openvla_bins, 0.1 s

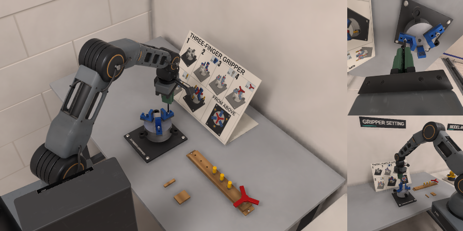R -22 -63 1427, 0 69 72, -42 66 -63, 4. Base. Camera 1162, -1 -70 -72

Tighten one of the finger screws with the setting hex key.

128 128 128 128 97 95 0 128 128 128
